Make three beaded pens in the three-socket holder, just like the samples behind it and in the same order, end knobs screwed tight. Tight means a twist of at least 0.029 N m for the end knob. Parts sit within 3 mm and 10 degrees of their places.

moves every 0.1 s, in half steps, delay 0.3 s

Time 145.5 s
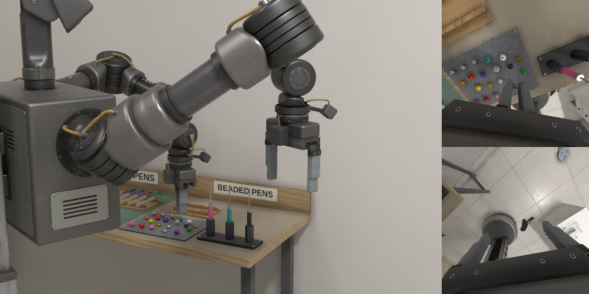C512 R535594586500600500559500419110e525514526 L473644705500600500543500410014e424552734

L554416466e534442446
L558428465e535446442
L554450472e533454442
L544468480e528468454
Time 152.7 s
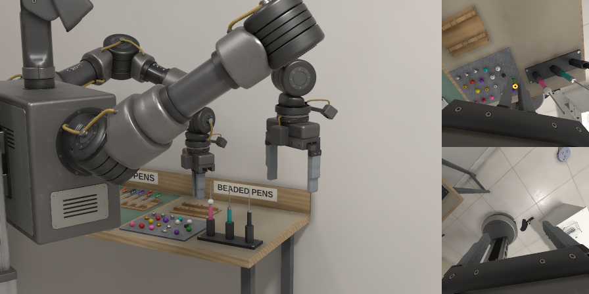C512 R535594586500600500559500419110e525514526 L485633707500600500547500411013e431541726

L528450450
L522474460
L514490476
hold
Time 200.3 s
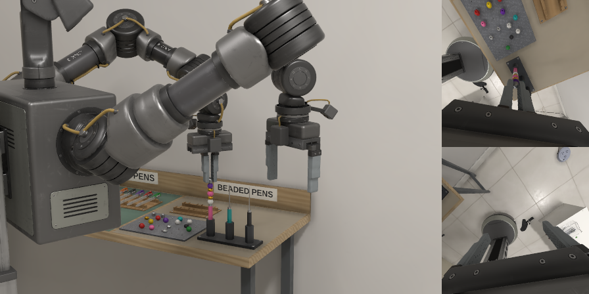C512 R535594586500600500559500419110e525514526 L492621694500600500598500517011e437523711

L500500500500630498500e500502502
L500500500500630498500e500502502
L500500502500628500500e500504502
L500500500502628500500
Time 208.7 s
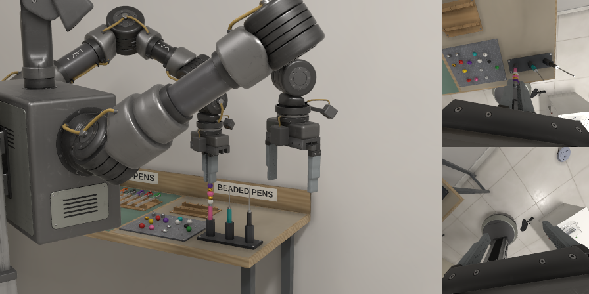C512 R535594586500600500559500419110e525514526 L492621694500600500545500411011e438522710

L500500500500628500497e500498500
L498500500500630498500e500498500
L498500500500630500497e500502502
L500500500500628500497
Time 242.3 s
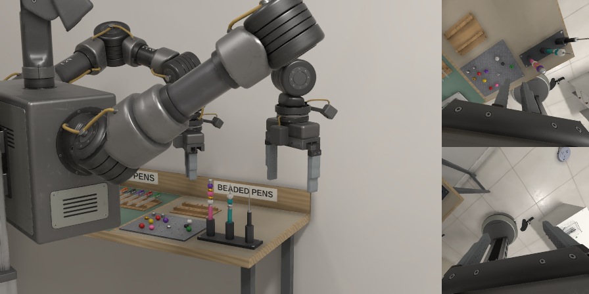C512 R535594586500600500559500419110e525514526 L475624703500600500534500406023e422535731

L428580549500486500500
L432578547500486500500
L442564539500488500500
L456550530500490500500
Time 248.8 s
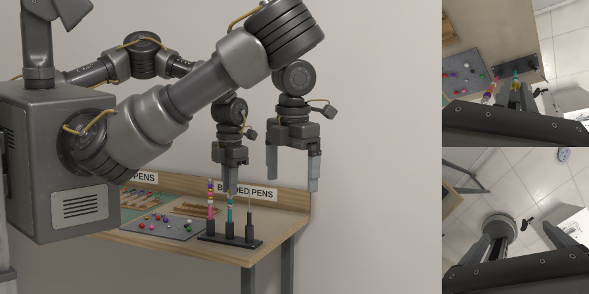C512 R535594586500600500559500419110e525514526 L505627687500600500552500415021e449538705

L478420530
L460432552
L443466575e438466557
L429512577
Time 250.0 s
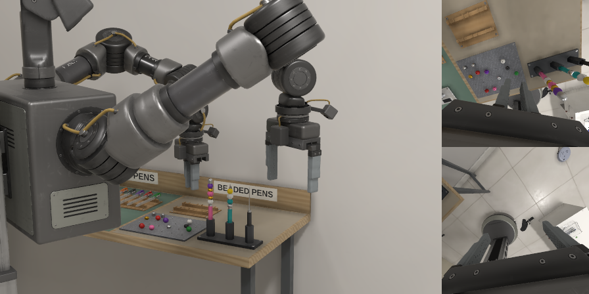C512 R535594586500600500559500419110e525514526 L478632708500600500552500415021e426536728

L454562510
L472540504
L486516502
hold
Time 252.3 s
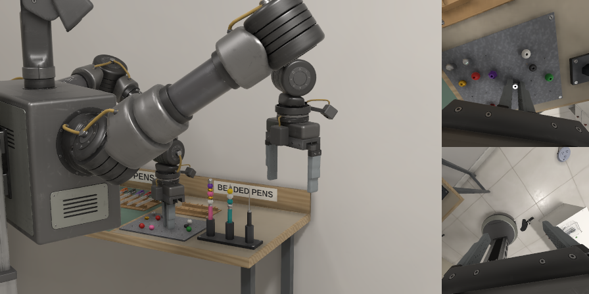C512 R535594586500600500559500419110e525514526 L463659712500600500552500415013e419556738

L502454500
L518428496
L534416492e512440480
L552410490e524436470
L562410489e530440464
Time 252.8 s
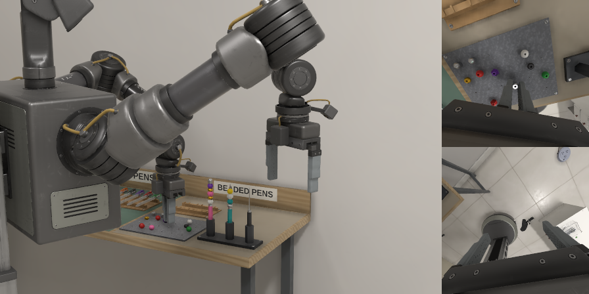C512 R535594586500600500559500419110e525514526 L463653712500600500552500415013e418553738

L568412487e534446460
L570414485e538448454
L572418477
L574426467
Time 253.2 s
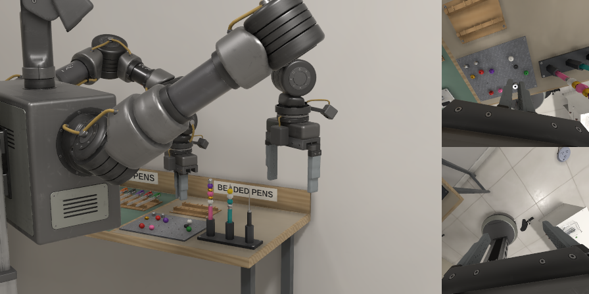C512 R535594586500600500559500419110e525514526 L474635710500600500552500415013e422541733

L578438451
L577452441
L571472431
L565486427
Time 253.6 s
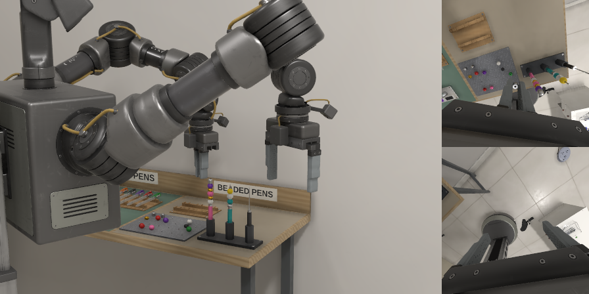C512 R535594586500600500559500419110e525514526 L488620705500600500552500415013e430532723

L547500438
L532504454
L516504476
L506500492
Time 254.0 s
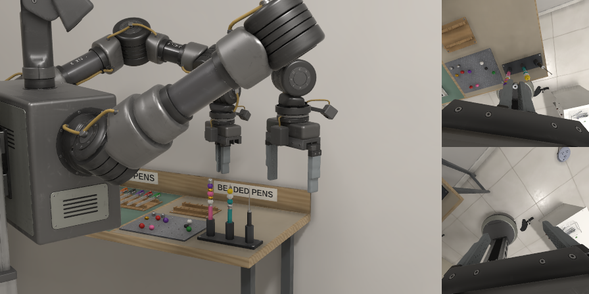C512 R535594586500600500559500419110e525514526 L502614691500600500552500415013e443529709

hold
hold
hold
L500510500
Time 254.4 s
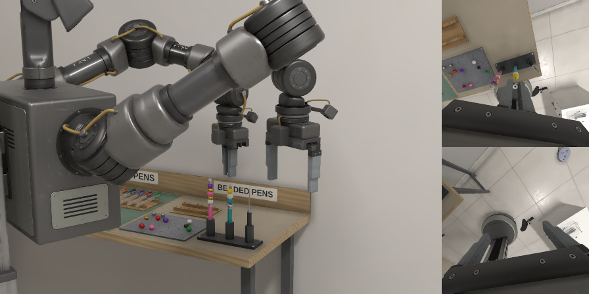C512 R535594586500600500559500419110e525514526 L505615687500600500552500415013e447530703

L500518500
L500524500
L502522502
L502520502
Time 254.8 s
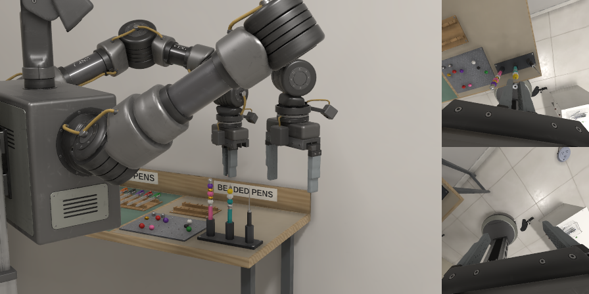C512 R535594586500600500559500419110e525514526 L505616687500600500552500415013e447531703

L500518500
L498518500
L498518500
L500512500
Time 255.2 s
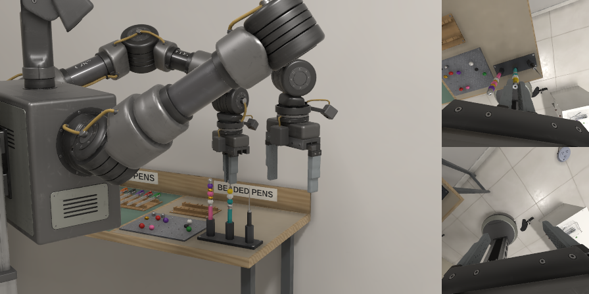C512 R535594586500600500559500419110e525514526 L506620687500600500552500415013e448534704

hold
L500500500
hold
hold
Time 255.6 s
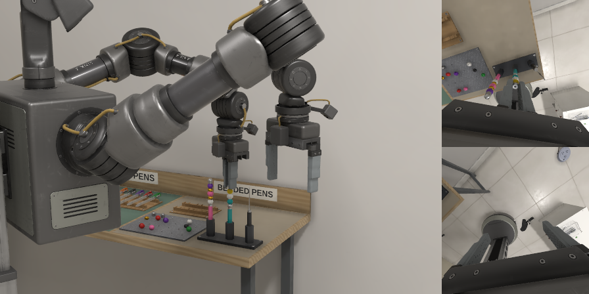C512 R535594586500600500559500419110e525514526 L505623687500600500552500415013e449536705

L500500500500500500508
hold
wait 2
L498488502
L498468504
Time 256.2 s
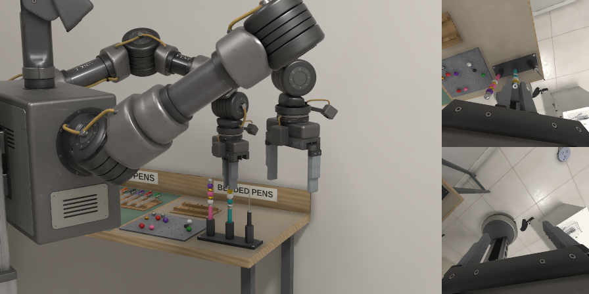C512 R535594586500600500559500419110e525514526 L505623687500600500552500415021e449536704

L486460520
L468474546e460472536
L451498572
L443518587
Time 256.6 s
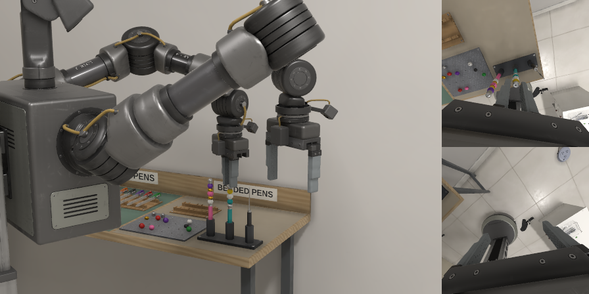C512 R535594586500600500559500419110e525514526 L505621687500600500552500415021e448534704

L439534585
L435544579
L433550571500500500500
L431554567
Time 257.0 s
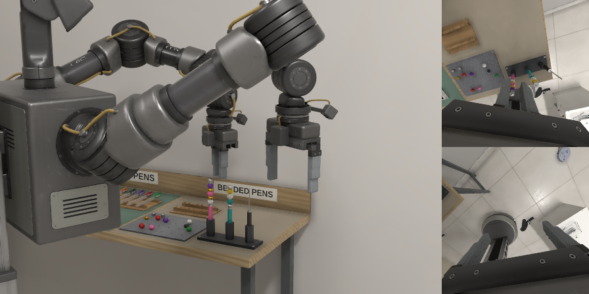C512 R535594586500600500559500419110e525514526 L497619699500600500552500415021e440531714

L429558565
L427560561
L428560557e440528547
L426560555
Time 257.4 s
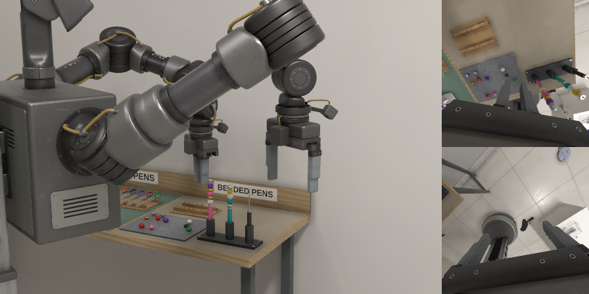C512 R535594586500600500559500419110e525514526 L484628714500600500552500415021e428536727

L428560553
L432558551
L442552543e444544534
L456538532e454540526
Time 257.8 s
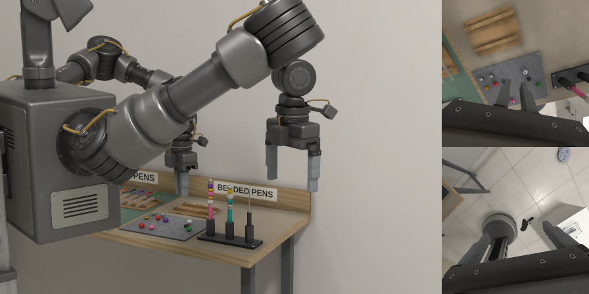C512 R535594586500600500559500419110e525514526 L468642727500600500552500415021e413545739

L470524520
hold
hold
hold
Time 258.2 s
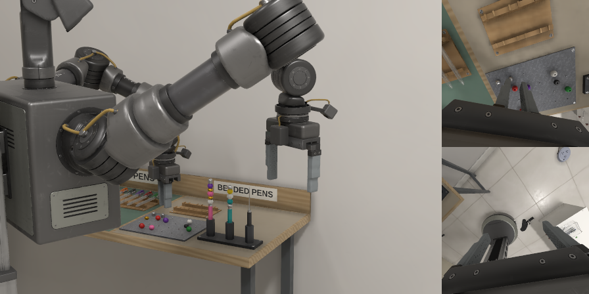C512 R535594586500600500559500419110e525514526 L458651734500600500552500415021e405551744

hold
L502514502
L502530502
L502536500
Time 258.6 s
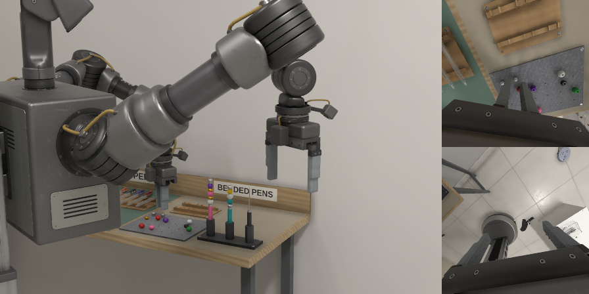C512 R535594586500600500559500419110e525514526 L456652735500600500552500415021e404552744

L500530500
L500518500
hold
hold
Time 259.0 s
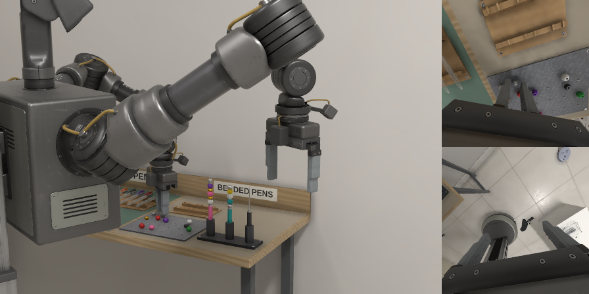C512 R535594586500600500559500419110e525514526 L456657735500600500552500415021e405555744

L500500500500500500489
hold
L500500500
hold
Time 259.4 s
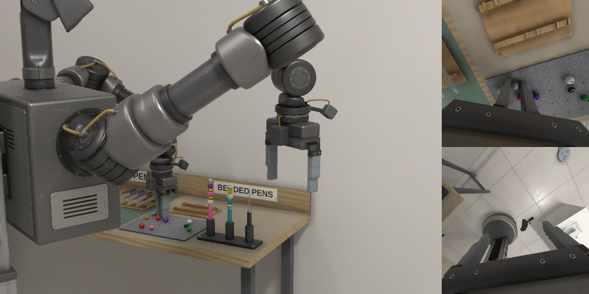C512 R535594586500600500559500419110e525514526 L456659735500600500552500415021e405557744

hold
L500498500500500500497
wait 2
L500500500
hold
L500490500500498498500
L500468500500496500500
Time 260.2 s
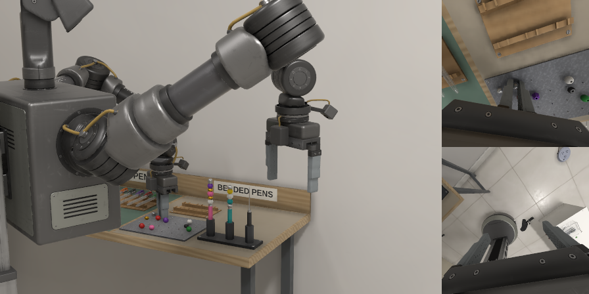C512 R535594586500600500559500419110e525514526 L456659735500600500552500415011e405557744

L508446494500490500500
L524432482500482500500
L544428470500472500500
L558432461500466500500
L564436455500462502500e556462468
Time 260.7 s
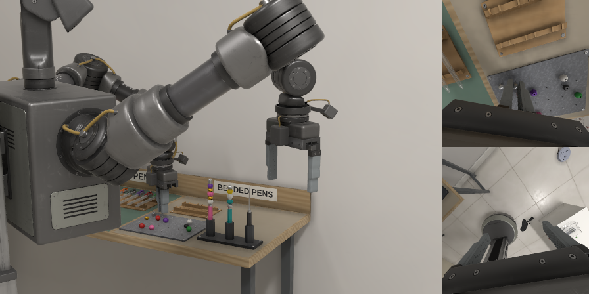C512 R535594586500600500559500419110e525514526 L457654735500600500555500417011e404554744

L566438453500462502500e562462461
L568438453500460500500
L566440451500462500500e556460456
L564444447500462500500e560456447
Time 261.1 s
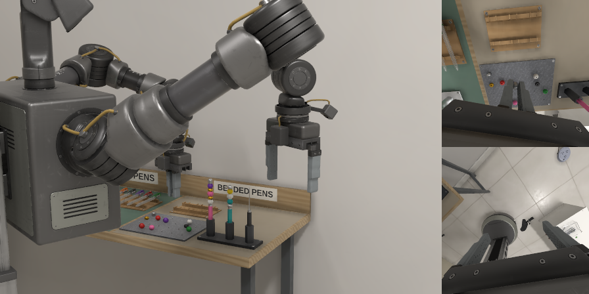C512 R535594586500600500559500419110e525514526 L467640728500600500572500430011e412547740

L564448443500462500500e558462445
L561456441500462500500e556468446
L557462439500462500500e553468442
L551468440500462500500e548476446
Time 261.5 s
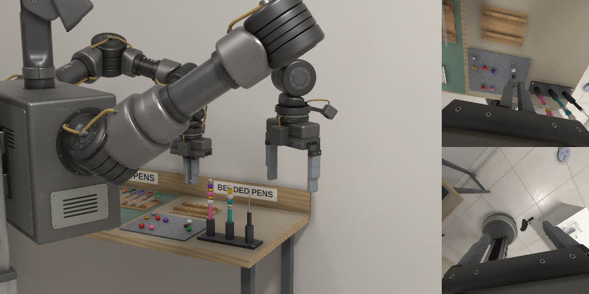C512 R535594586500600500559500419110e525514526 L480628719500600500588500452011e424539731

L545474442500460500500e542484450
L542478444500460500500e538482450
L540482444500462500500e538484450
L538486444500464500500e536494454
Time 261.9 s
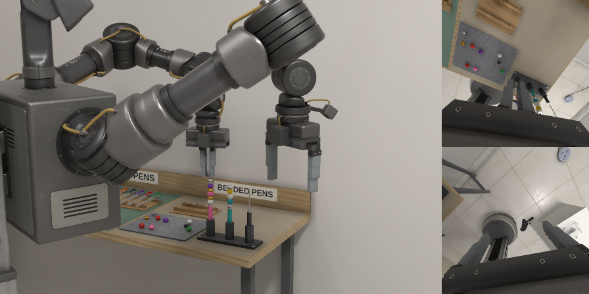C512 R535594586500600500559500419110e525514526 L493620705500600500598500480011e436532718

L535488442500464500500e536500454
L530492448500468500500e528494456
L524494460500476500500e520490462
L514496476500486498500
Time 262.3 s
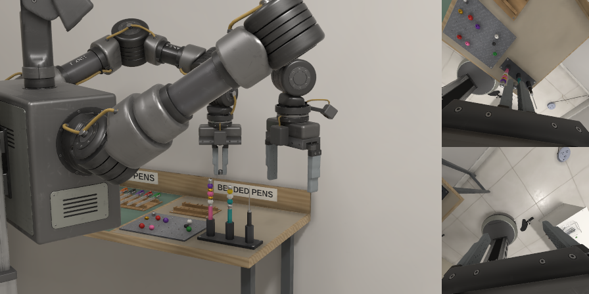C512 R535594586500600500559500419110e525514526 L501616694500600500600500506011e444530708

L506498490500494498500
L500500498
hold
hold
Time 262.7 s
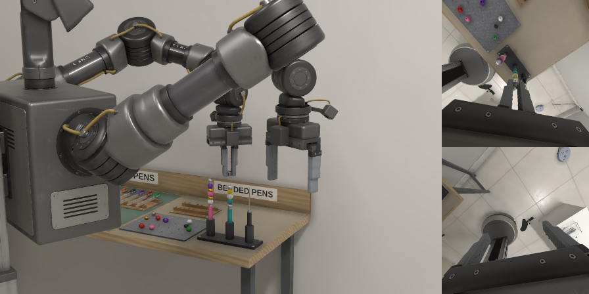C512 R535594586500600500559500419110e525514526 L505615687500600501598500520011e447529703

L500510500
L500522500
L500526500
L500522500
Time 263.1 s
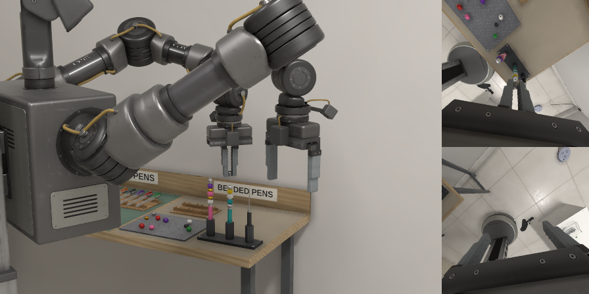C512 R535594586500600500559500419110e525514526 L505615687500600500598499521011e447529703

L500518500
L500514500
hold
L500502500
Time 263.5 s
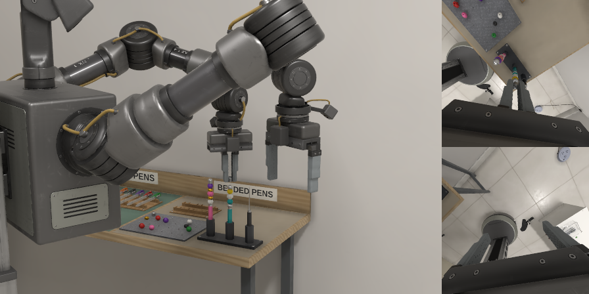C512 R535594586500600500559500419110e525514526 L505619687500600500598500521011e448532704

hold
hold
L498500500500526500500
L498500500500556500500
L498500502500590500500
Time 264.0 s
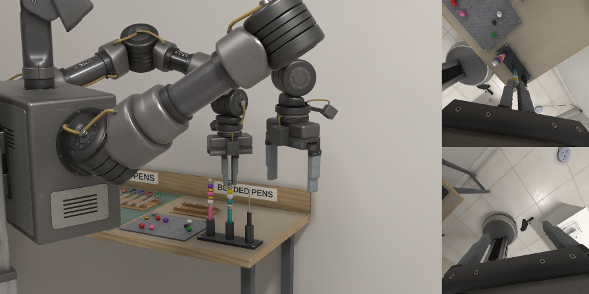C512 R535594586500600500559500419110e525514526 L505621687500600500598500521011e448533704

L500500500500610500500e498472482
L498500502500620500500
L498500500500624500500
L498500500500624500500
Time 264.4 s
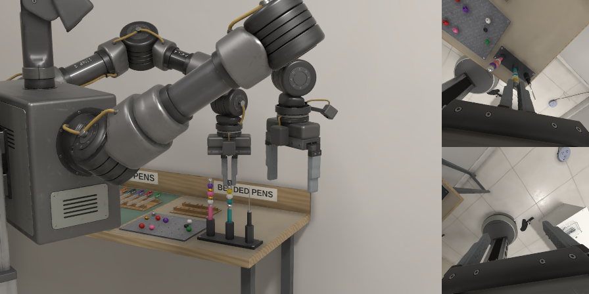C512 R535594586500600500559500419110e525514526 L505621687500600500598500478011e447530702

L500500500500624500500e500486488
L500500500500626500500e500496496
L500500500500626500500e500502502
L500500500500624500500e500500500
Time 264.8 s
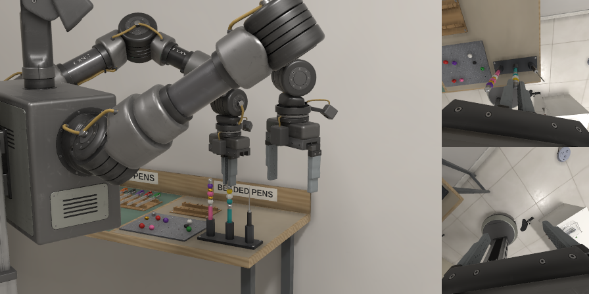C512 R535594586500600500559500419110e525514526 L505621687500600500549500413011e447525699

L500500500500624500500e500500500
L500500500500626498500e500502502
L500500500500624500500e498500500
L500500500500626500500e500498498
